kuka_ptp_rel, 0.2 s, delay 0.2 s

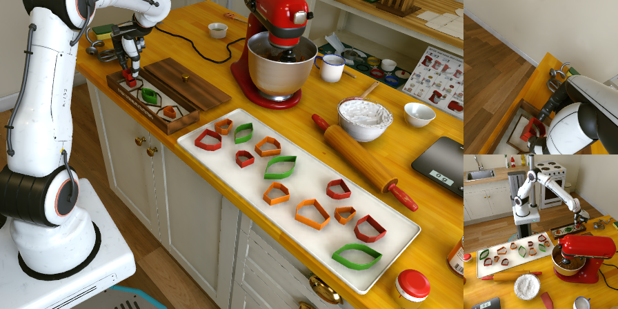R joints -41 27 88 25 59 -96, 465 509 980, 0 -1 -100, -13 99 -1, 16, tips 21 40 177, 22 93 178, 9 63 92, -14 59 81, -31 59 74. Torso joints 501. Base. Camera 39 -600 1649, 47 58 -67, 81 -58 6

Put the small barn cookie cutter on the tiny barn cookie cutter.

PTP_REL {A1 0.10, A2 -0.03, A3 0.47, A4 0.66, A5 -0.59, A6 -0.27}
GRIP(1.3)
